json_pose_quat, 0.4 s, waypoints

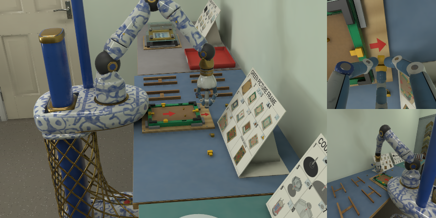R 497 -34 75, 1 0 -100, 77 -64 1, 14, tips 0 -15 146, 12 7 146, -14 8 147. Base. Camera 217 -1694 901, 4 89 -45, 100 -7 -4
{"arm": {"position": [0.497, -0.034, 0.075], "rotation": [0.001, 0.904, 0.427, 0.007], "gripper": 0.014, "thumb": [0.000, -0.015, 0.146], "index": [0.012, 0.007, 0.146], "middle": [-0.014, 0.008, 0.147]}, "base": [0.000, 0.000, 0.000]}

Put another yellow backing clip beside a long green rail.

{"arm": {"position": [0.415, -0.079, 0.073], "rotation": [0.000, 0.880, 0.474, 0.000], "gripper": 0.001, "thumb": [0.000, -0.007, 0.142], "index": [0.002, 0.003, 0.141], "middle": [-0.002, 0.001, 0.141]}}
